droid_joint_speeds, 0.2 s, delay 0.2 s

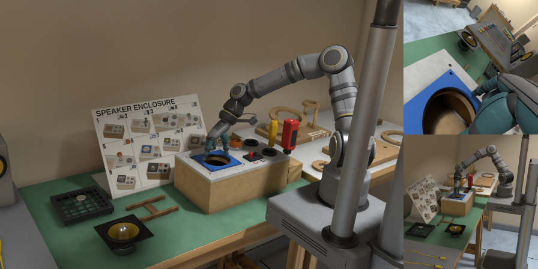R joints 36 38 58 106 8 44 -83, 431 185 146, -1 1 -100, -2 100 1, 57, tips 13 -8 104, 13 87 105, 5 37 62. Torso joints 577. Base. Camera -555 937 729, 76 -53 -38, -56 -83 5

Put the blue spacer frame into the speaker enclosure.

[-0.04, 0.11, -0.04, -0.04, -0.02, -0.01, -0.05, 0.30, 0.000, 0.000, 0.000, 0.000, 0.000, 0.000, 0.000, 0.000, 0.000, 0.000, 0.000, 0.000, 0.00]
